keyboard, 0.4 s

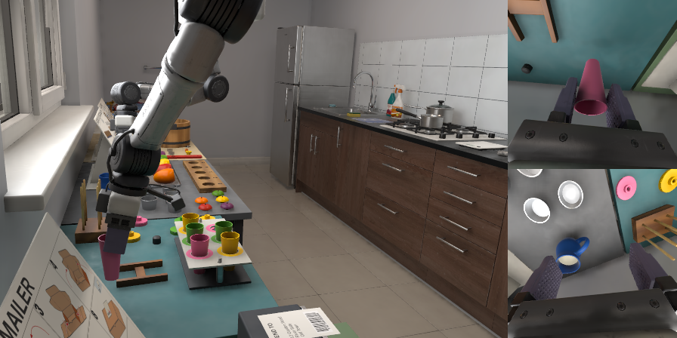R -391 278 1325, 3 99 -15, 12 -15 -98, 94. L -249 340 758, -22 97 -5, 21 -1 -98, 41. Base. Camera 1262, 1 24 97, 100 -4 0

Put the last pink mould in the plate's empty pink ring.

L> d46 r17 w78 x4
